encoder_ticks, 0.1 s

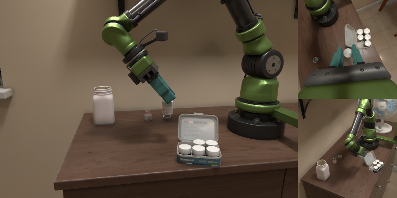R joints -9 30 -7 98 -25 113 -27, 303 56 141, -63 14 -77, 22 98 0, 29. Camera 440 624 278, -14 -96 -24, -99 15 -1
1945,2384,1965,3159,1768,3332,1742,29

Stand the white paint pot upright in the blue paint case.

1938,2361,1949,3194,1847,3299,1826,24
